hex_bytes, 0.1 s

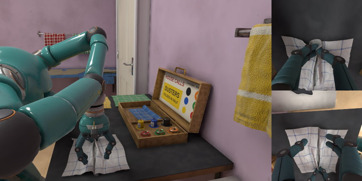R -123 361 534, 0 100 0, -97 0 -25, 50, tips 0 -34 146, 12 33 147, -12 33 146. L -170 394 716, -1 100 0, 97 1 24, 0, tips 0 9 146, 12 -5 148, -12 -7 147. Base. Camera 413, 0 25 97, 100 -2 0

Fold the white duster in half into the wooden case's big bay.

8008008008008008009AD8008008008008008008008008008088027D4800800800FFF800800800800800800800800800800800800
